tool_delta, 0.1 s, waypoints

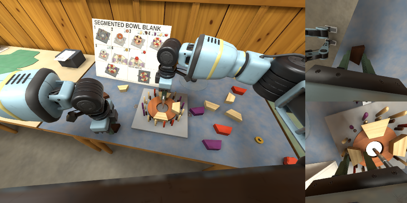R 57 398 347, 0 100 0, -19 0 -98, 43. L -172 432 192, -1 100 0, -6 0 100, 33. Base. Head -4 53. Camera 456, 0 80 61, 100 0 0

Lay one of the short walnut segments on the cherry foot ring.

R500500480500500499500 L500500490500500499467 B500500500 E501499
